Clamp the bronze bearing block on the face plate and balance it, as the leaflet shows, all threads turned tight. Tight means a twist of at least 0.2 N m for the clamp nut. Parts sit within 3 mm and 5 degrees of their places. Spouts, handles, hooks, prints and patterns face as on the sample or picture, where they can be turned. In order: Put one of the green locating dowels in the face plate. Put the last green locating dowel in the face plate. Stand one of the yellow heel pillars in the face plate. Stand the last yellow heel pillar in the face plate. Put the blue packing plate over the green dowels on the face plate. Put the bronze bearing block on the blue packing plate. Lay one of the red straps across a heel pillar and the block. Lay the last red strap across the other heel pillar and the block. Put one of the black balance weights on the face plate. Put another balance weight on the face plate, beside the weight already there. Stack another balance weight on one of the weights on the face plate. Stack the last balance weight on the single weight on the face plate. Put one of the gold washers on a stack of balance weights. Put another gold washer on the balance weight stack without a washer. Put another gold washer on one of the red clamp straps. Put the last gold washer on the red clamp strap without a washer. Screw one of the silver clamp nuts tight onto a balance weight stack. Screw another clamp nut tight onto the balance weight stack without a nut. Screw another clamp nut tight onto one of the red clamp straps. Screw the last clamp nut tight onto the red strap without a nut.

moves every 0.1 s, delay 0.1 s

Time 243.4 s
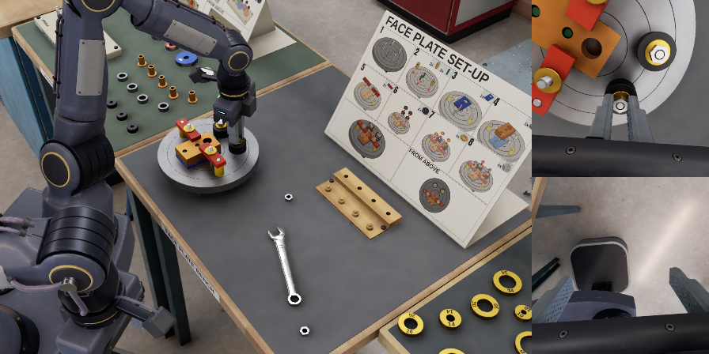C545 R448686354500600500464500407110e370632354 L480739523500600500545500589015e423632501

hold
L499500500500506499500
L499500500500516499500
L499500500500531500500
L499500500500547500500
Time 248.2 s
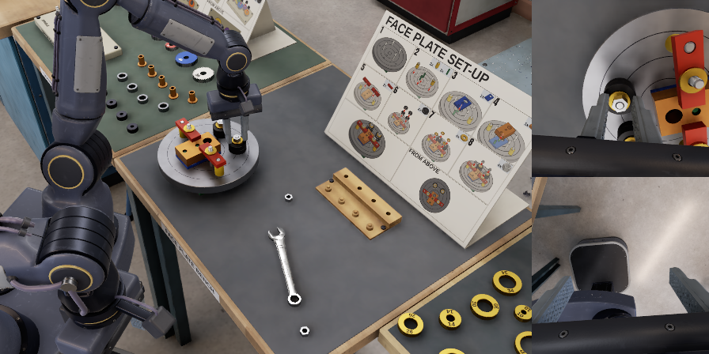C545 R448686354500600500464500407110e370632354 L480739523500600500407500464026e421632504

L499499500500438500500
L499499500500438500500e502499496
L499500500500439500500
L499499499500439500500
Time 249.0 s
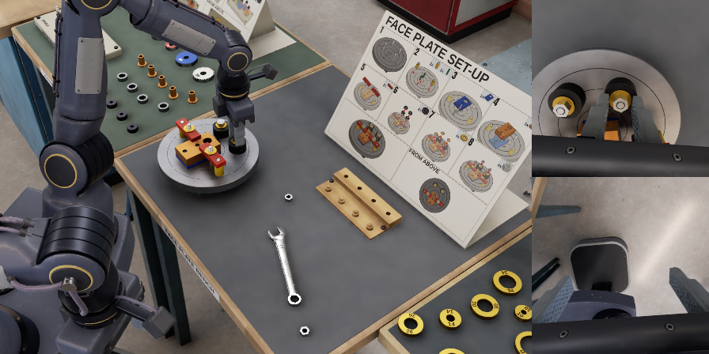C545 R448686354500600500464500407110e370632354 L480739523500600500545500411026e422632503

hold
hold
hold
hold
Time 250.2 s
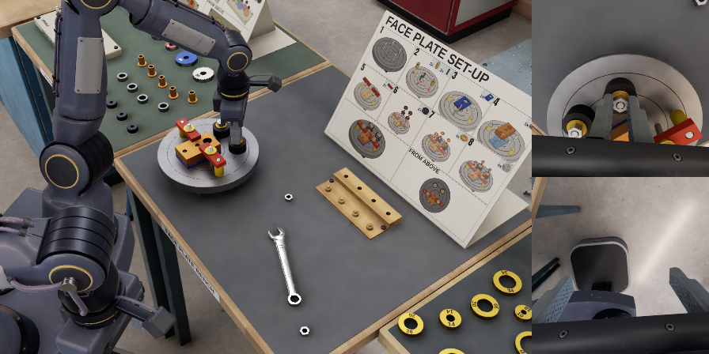C545 R448686354500600500464500407110e370632354 L480739523500600500470500405015e422632503

L499500500500554500500
L499500500500541500500
L498500500500526500500
L499500500500512500500
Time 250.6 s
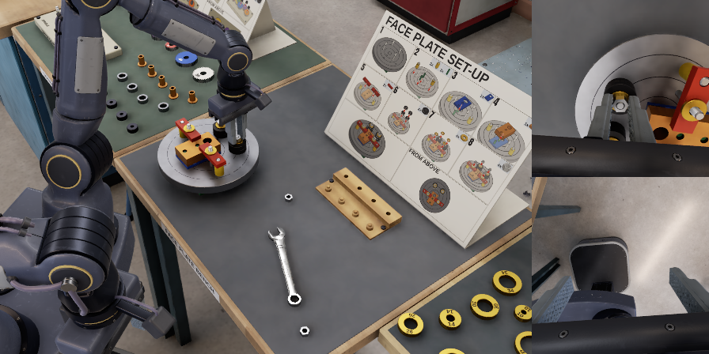C545 R448686354500600500464500407110e370632354 L480739523500600500420500440017e422632504

hold
hold
L499500500500516500500
L499500500500530500500
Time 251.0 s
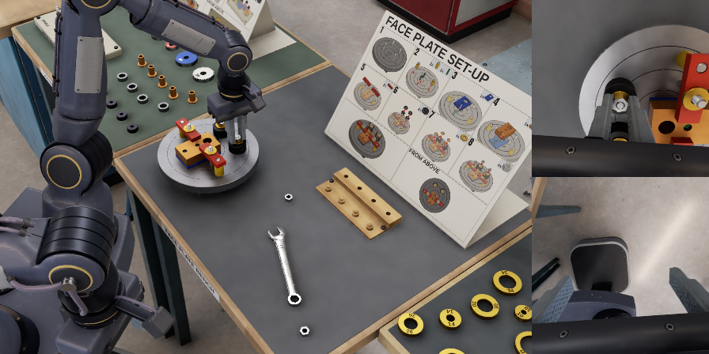C545 R448686354500600500464500407110e370632354 L480739523500600500414500450016e422632504

L498500500500523500500
hold
hold
L499500500500503500500
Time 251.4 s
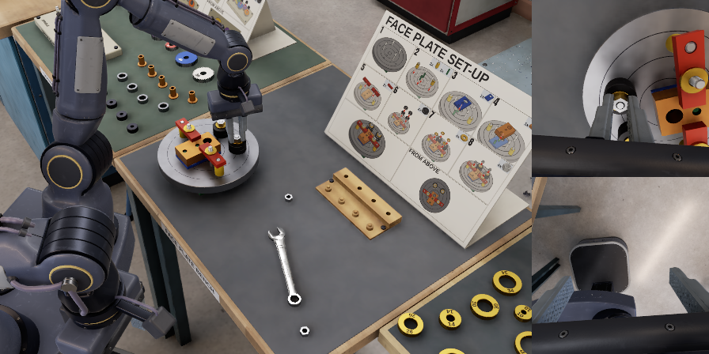C545 R448686354500600500464500407110e370632354 L480739523500600500403500475015e422632504

hold
hold
L499500500500502500511
hold
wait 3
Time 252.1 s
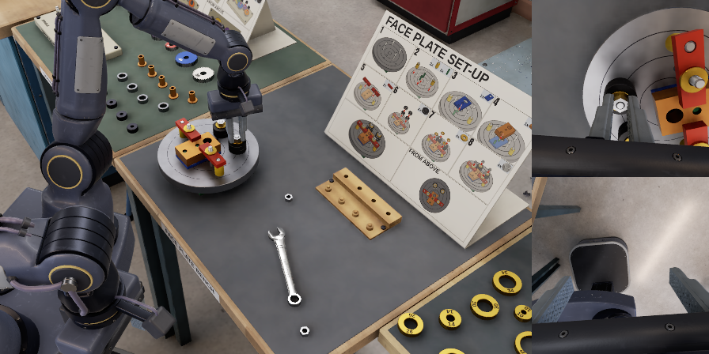C545 R448686354500600500464500407110e370632354 L480739523500600500403500476024e422632504

hold
hold
hold
L499489499
L500479498500498500500
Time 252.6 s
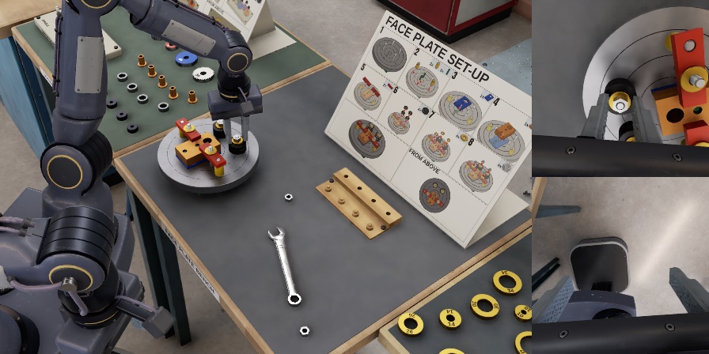C545 R448686354500600500464500407110e370632354 L480739523500600500403500477026e421632504

L506475493500493499500
L513477487500486499503
L521489478500477500500
L528503472500470500500
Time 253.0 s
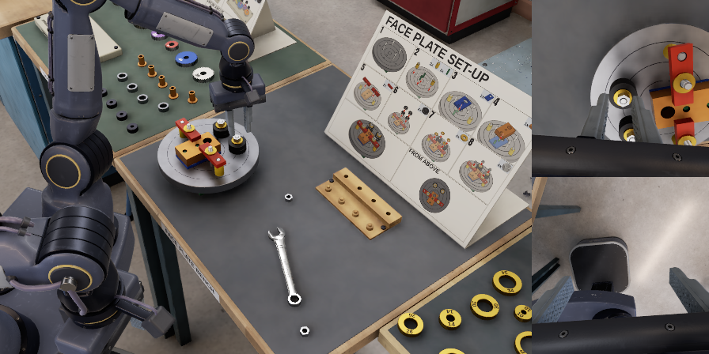C545 R448686354500600500464500407110e370632354 L483730520500600500406500467026e417632505

L532513469500467500500
L533516467499465500500e540505479
L532517468500465500500
L531517469500466499500
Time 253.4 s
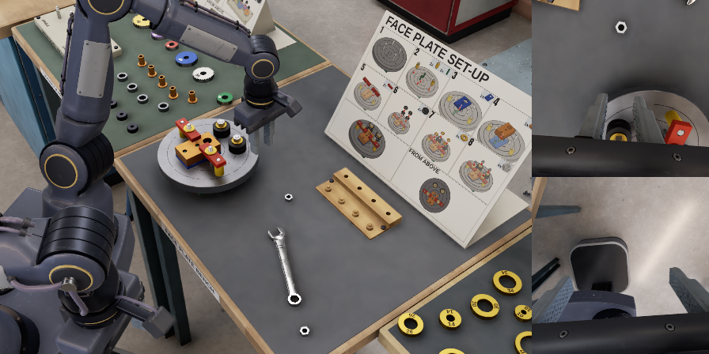C545 R448686354500600500464500407110e370632354 L498735506499600500435500424029e435634496

L525520474500471499500
L518522481500479499500
L511522489500488499500
L504520495499494500500
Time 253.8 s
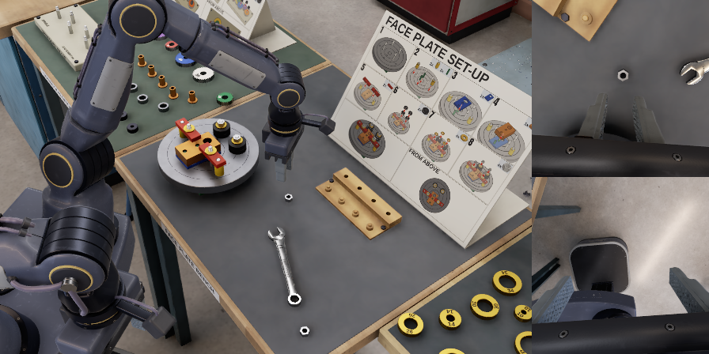C545 R448686354500600500464500407110e370632354 L508744496500600501467501406029e447638488

L500512499
L499504500
hold
hold
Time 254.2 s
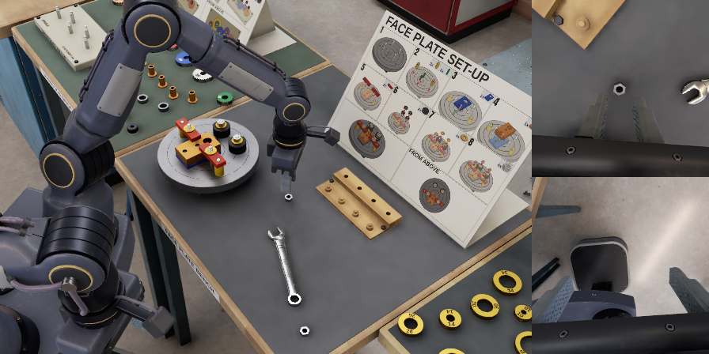C545 R448686354500600500464500407110e370632354 L509749495500600500470500404029e449639488

L499506501500502500500
L499514501500504500500
L500520501500504500500
L500521501500503499500
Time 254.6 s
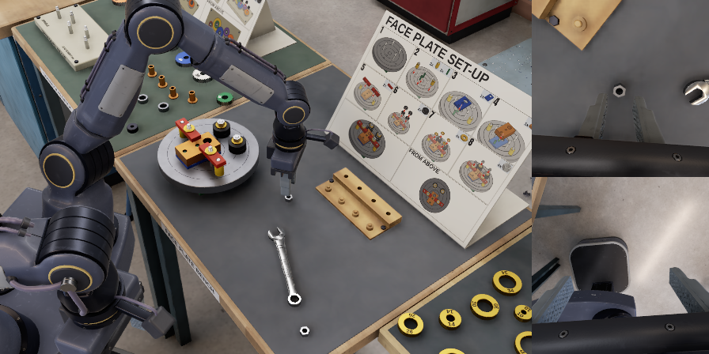C545 R448686354500600500464500407110e370632354 L509752495500600500468500405029e451641488

L499517500500502499500
L499511500
L499505500
L499501500
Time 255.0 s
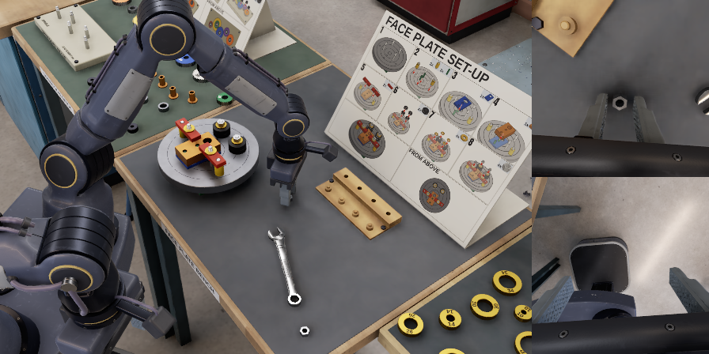C545 R448686354500600500464500407110e370632354 L509759495500600500465500407029e455644488

hold
L499499500500500500471
hold
hold
hold
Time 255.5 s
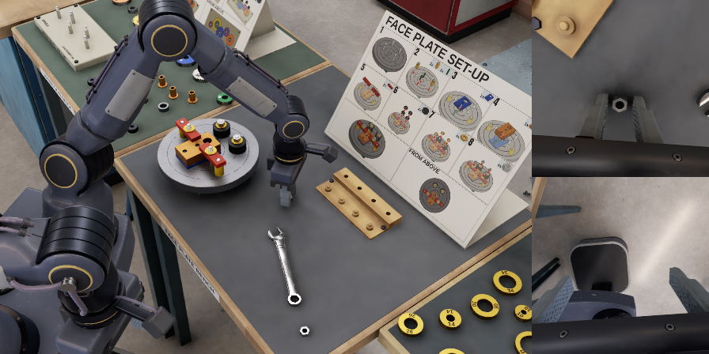C545 R448686354500600500464500407110e370632354 L509760495500600500465500406015e455644488

hold
hold
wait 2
L498488500500499500500
L497476501500497500500
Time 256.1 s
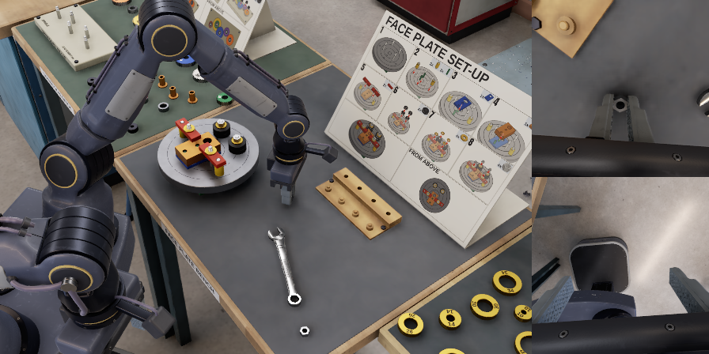C545 R448686354500600500464500407110e370632354 L509758495500600500465500406015e454643488

L492464505500487500500
L486460508500476500500
L481464511500468500500
L478474512500464500500
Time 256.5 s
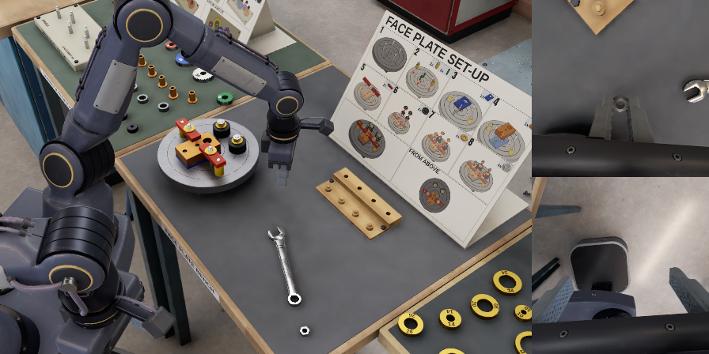C545 R448686354500600500464500407110e370632354 L505745498500600500488500401015e446638489

L478481512500463500500
L478485512500463501500
L478486513500463501500
L478486513500462500500
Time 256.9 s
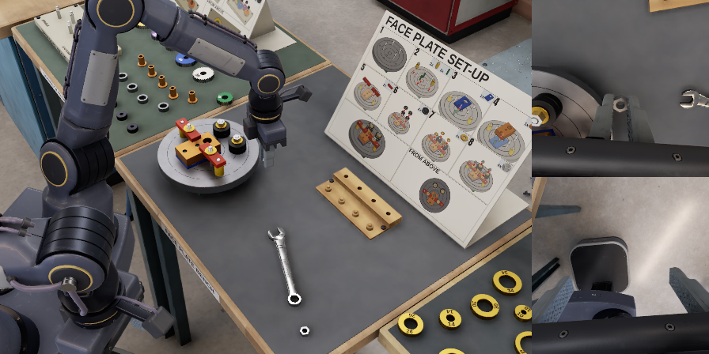C545 R448686354500600500464500407110e370632354 L495736504500600500548500412015e431632493

L478486512500462500500
L478486513500462500500
L477486513500462500500
L477485513500462500500
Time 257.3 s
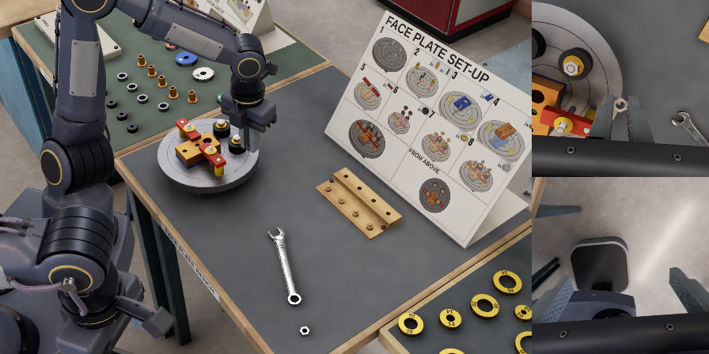C545 R448686354500600500464500407110e370632354 L487731508500600500583500444015e423631499

L478486512500462500500
L478486512500462501500
L478486512500462501500e468511527
L477485513500462500500
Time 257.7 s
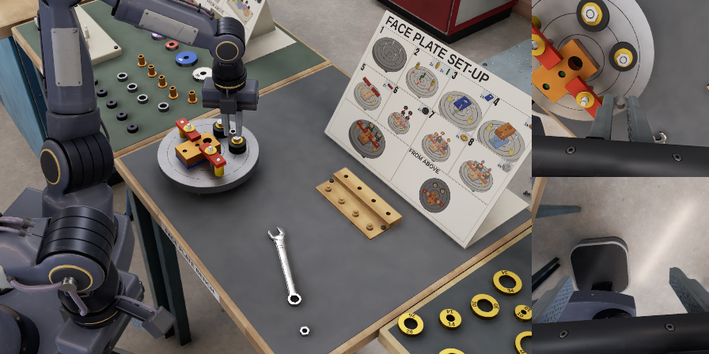C545 R448686354500600500464500407110e370632354 L478725514500600500600500496015e408633511

L478486513500463500500
L477486513500462500500
L478486512500462500500
L478486512500463501500e475505502
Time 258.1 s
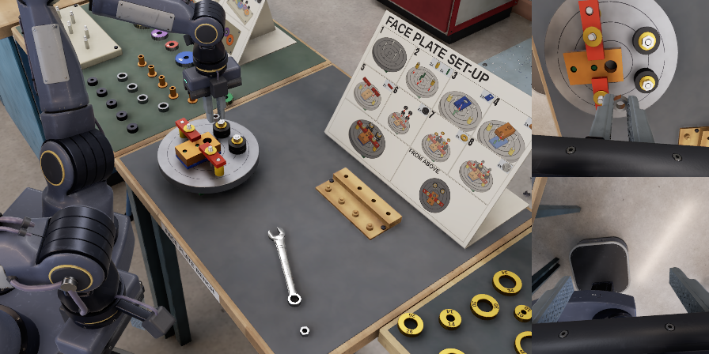C545 R448686354500600500464500407110e370632354 L468719520501600500584500554015e392638519

L478486512500462501500e476505499
L478488512500462500500e477503496
L478493512500463500500e479501492
L478499512500463500500e482500490
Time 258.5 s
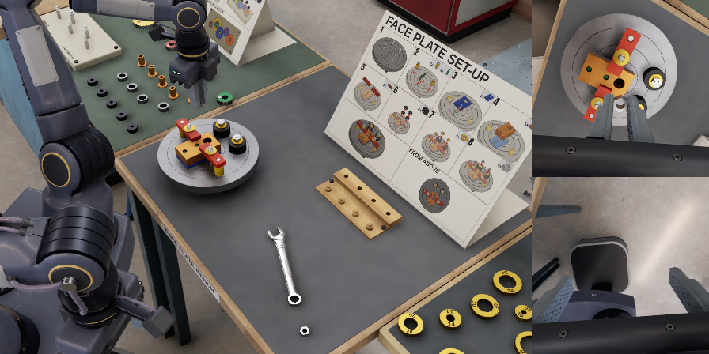C545 R448686354500600500464500407110e370632354 L460714525500600500549500587015e385640519

L482509510500469500500
L487518507500478500500e498494487
L493524504500489501500e508491487
L497526502501496500500e512492491
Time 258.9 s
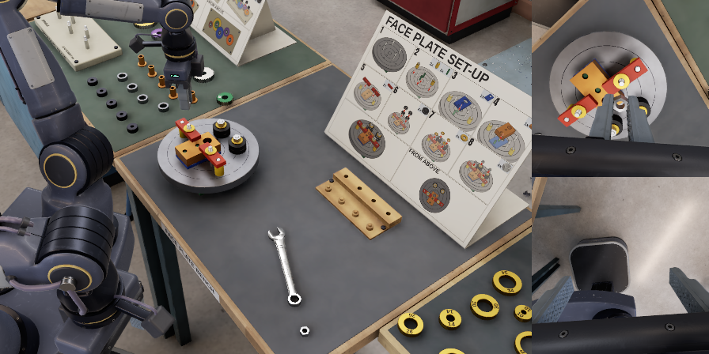C545 R448686354500600500464500407110e370632354 L453721529500600500511500599015e381637512

L499525500e512495496
L499521499e511496499
L499513500500500500500e508498500
hold
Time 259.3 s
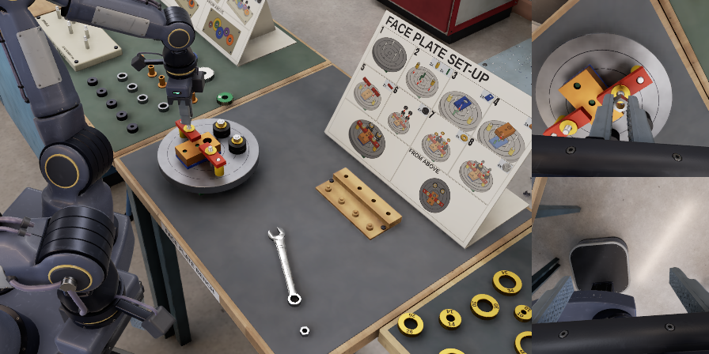C545 R448686354500600500464500407110e370632354 L453730529500600500509500600015e385636511

hold
hold
L500503499
L500506499
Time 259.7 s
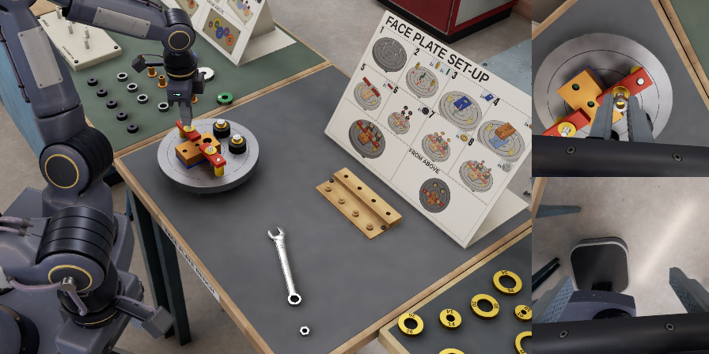C545 R448686354500600500464500407110e370632354 L453730529500600500509500600015e386636511

L500508500
L500507500
L499505500
hold
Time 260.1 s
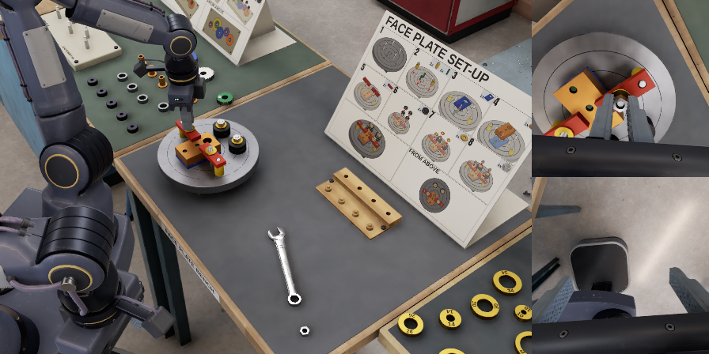C545 R448686354500600500464500407110e370632354 L453733529500600500510500600015e388635511

hold
hold
L499501499500513500500
L499501499500528500500
L499501499500543500500e493508513
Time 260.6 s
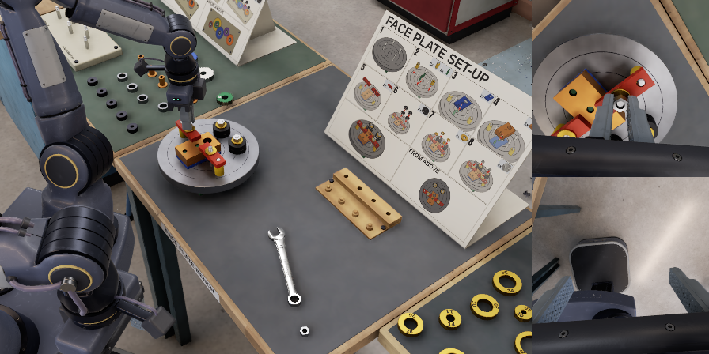C545 R448686354500600500464500407110e370632354 L453733529500600500528500596015e387635512

L499501499500554500500
L499501499500561500500e489514521
L499501499500563500500
L499501499500562500500e489519525
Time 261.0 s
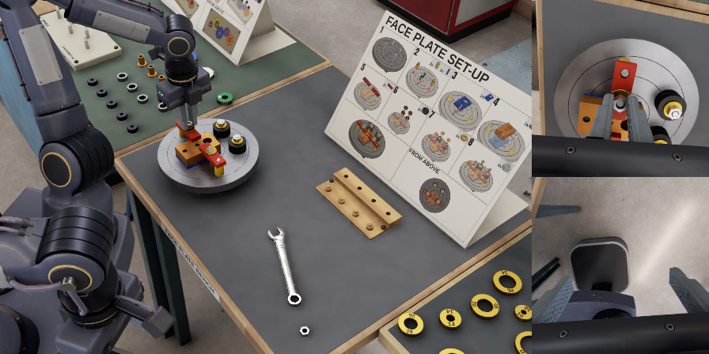C545 R448686355500600500464500407110e370632354 L453733529500600500590500545015e383641520

L499501499500562500500
L499500499500561501500e490524527
L499500499500562501500
L499500499500561500500e493528528
